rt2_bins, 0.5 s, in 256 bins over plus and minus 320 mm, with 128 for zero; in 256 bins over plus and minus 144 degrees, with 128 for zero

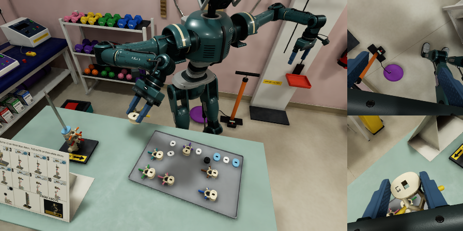R 334 -540 359, 20 -70 -69, -96 -27 -1, 46. L 293 469 313, 1 0 -100, 0 -100 0, 110. Base. Camera 820 -665 840, -61 36 -70, 49 87 2

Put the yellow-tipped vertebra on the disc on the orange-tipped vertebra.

0 112 116 138 128 128 116 162 128 128 128 128 128 128 0 128 128 128
